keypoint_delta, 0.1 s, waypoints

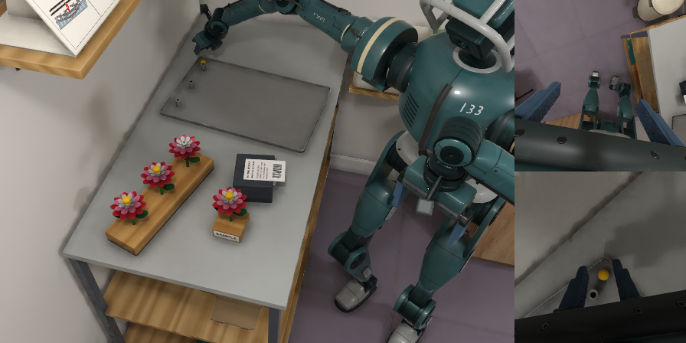R -198 1127 1529, -39 82 41, 72 0 69, 36. L 307 797 561, 0 100 0, -69 0 73, 110. Base. Camera 1197, 0 76 65, 100 0 0

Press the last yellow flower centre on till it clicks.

R500514504500500500500500499 L500500500 B500500500
